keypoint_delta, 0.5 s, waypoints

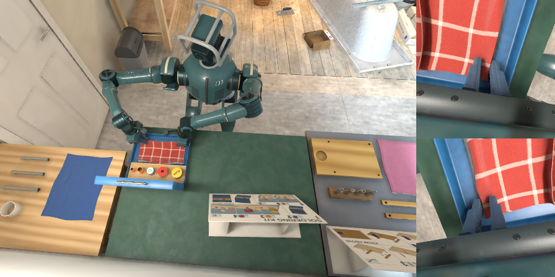R -362 1026 505, 26 96 -2, -8 0 -100, 15. L -166 1026 490, -27 96 2, 8 0 100, 16. Base. Camera 1899, -1 89 45, 100 1 0

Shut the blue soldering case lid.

R501465510498500504498500496 L500465514501500506499500498
